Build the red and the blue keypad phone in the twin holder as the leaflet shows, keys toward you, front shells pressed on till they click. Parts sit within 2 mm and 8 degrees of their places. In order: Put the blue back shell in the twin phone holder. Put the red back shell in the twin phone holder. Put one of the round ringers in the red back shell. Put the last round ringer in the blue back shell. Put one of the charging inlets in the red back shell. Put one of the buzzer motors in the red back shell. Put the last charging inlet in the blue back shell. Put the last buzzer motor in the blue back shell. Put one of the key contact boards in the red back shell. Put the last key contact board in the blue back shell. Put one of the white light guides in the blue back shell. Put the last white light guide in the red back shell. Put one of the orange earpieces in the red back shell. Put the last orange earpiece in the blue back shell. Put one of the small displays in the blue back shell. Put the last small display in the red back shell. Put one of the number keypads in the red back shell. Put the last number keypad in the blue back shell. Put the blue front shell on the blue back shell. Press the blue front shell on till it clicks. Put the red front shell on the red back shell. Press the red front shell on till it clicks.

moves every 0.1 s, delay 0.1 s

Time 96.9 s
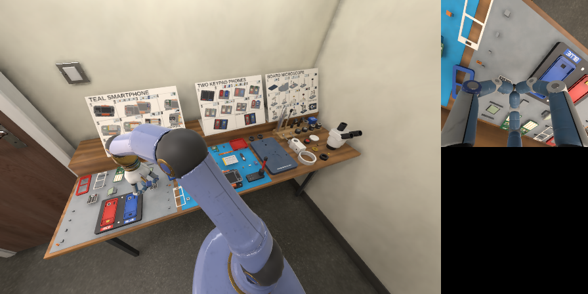C544 R415645336501600500406501465006t500488633i510505632m490506632e480552299

R450508486500501501500
R451512486500501501500
R455516486500501501500
R459519488501501501500i498499499m502497499
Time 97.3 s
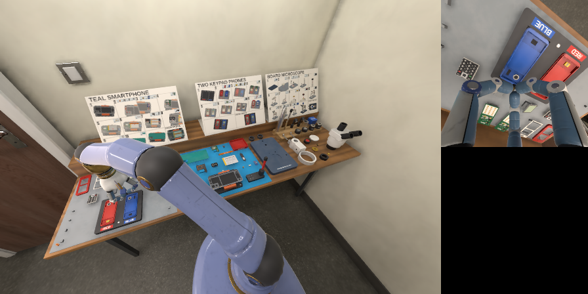C544 R394648330501600500406501466006t500488632i510505632m490506632e466565300

R469516491501501501500
R480511495
R491506498
R497502499
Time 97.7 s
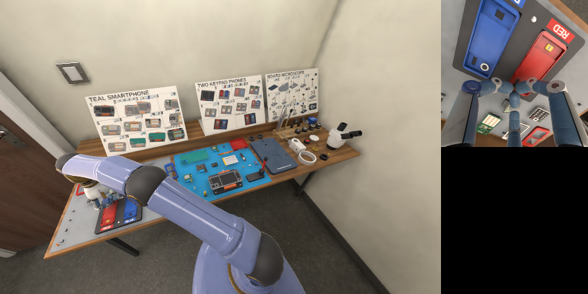C544 R380654325501600500405501468006t500488633i510505633m490506633e456580299

R500500500500500501500
hold
hold
R500504499
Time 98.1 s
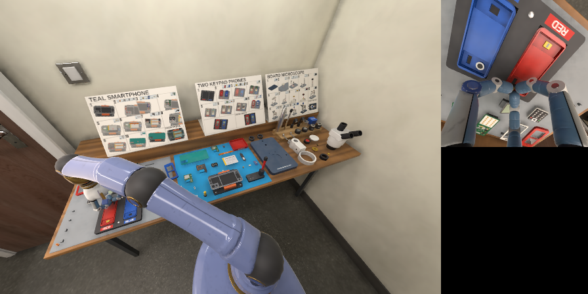C544 R380655325500600500405500468006t500488633i510505633m490506633e455580298

R500507497499499501500
R500506498
R501501500500500500500
R501500500
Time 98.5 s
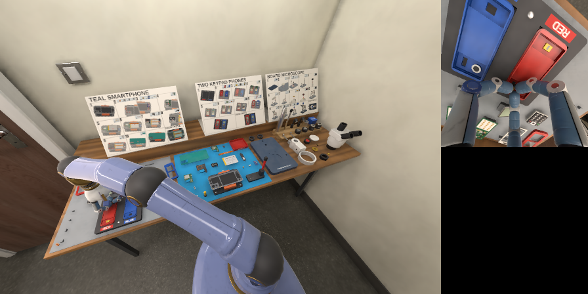C544 R379657324499600499406499467006t500488633i510505633m491506633e456580299

hold
hold
hold
Rt500501499i499500499m501498498
Rt500501500i499500500m501500500
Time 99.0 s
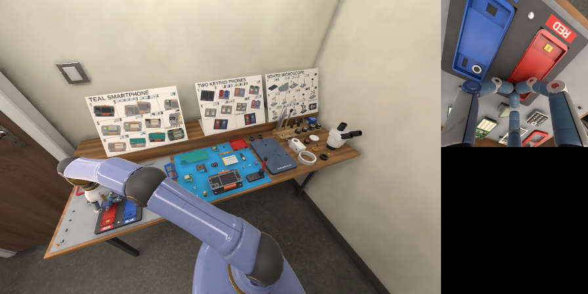C544 R380657324500600500406499467006t500488633i510505633m490506633e456580298

Rt500499500i501501500m499501500
Rt500498500i502501500m498501500
Rt500497500i503501500m497501500
Rt500496500i503502500m497502500
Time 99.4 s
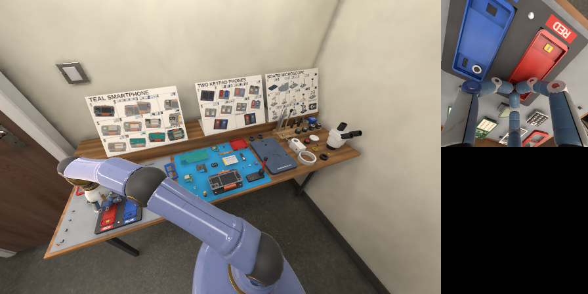C544 R380657324500600500406499467008t500488632i510506633m490506633e456580298

Rt500496500i503501500m497502500
Rt500496500i502501500
hold
Rt500500501m498501501
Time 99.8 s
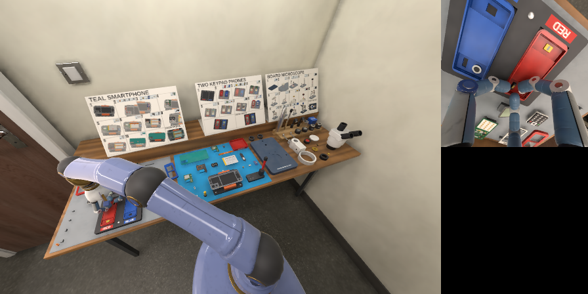C544 R380657324500600500406499467015t500483632i513507633m487508632e456580299

R500498500t500502500
R500494500
R500490500
R500487500
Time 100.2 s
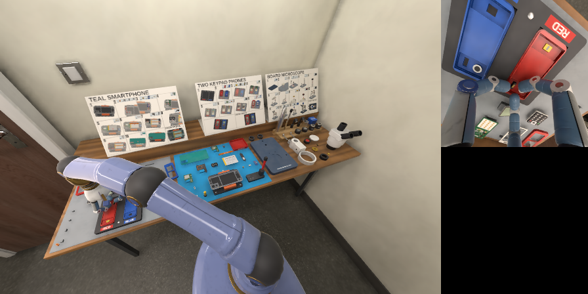C544 R380656324500600500406499467016t500484633i514508633m486508633e456579298

R500489500m501500500
R500494500501500499500
hold
R500501500500500500500
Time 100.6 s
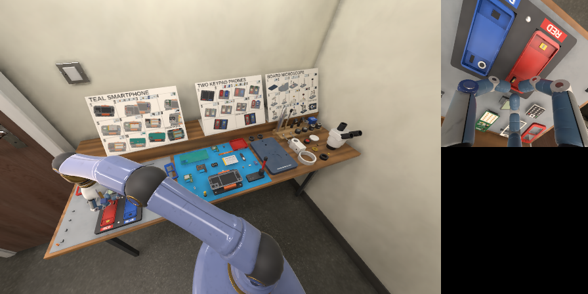C544 R380652324500600500406500467016t500484632i514508633m486509633e456579298

hold
hold
R501500502503500499500
R502500504506500499500
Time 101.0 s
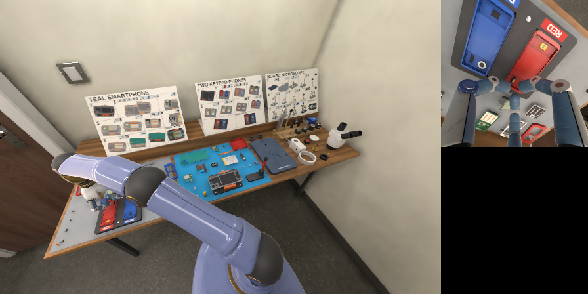C544 R380652324500600500406500467016t500484632i514508633m486509633e456579298

R502500505508500499500
R503501506508500498500
R503502506509500498500
R503504506509500499500
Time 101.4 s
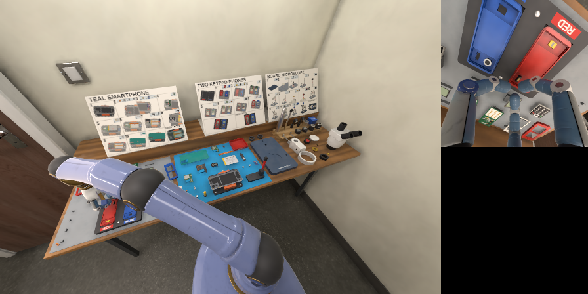C544 R381652327502599510406505467016t500484632i514508633m486509633e456577295

R502507504507500499500
R501511502
R501509502
R500504501501500500500
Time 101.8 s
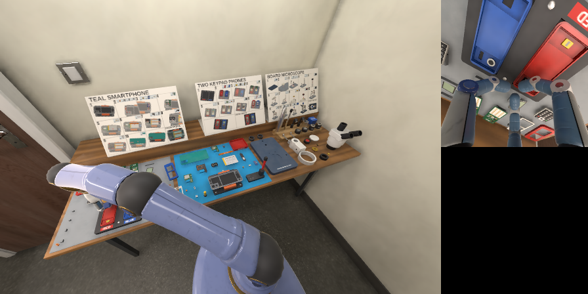C544 R381656329504598519406510468016t500484632i514508633m486509633e455577293

R499501500
R498500499
R498500499
R498500498
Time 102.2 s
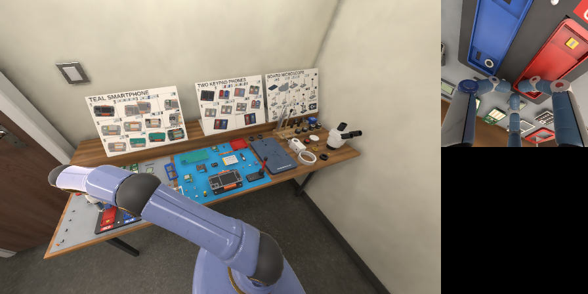C544 R381657329504598520406510468016t500484632i514508633m486509633e454578292

hold
hold
hold
hold
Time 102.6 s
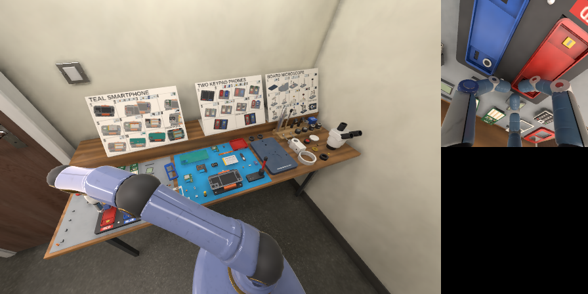C544 R380657329504598520406510468016t500484632i514508633m486509633e454578292

hold
hold
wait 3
R500499500
R500498500499500500500
